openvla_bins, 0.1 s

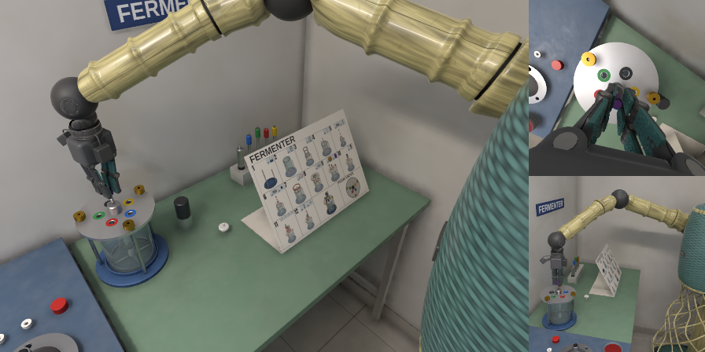R -384 26 858, 1 80 60, 57 -50 65, 13. Base. Camera 784, -2 -80 -59

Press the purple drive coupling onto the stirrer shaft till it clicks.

128 132 130 130 130 125 0 128 128 128
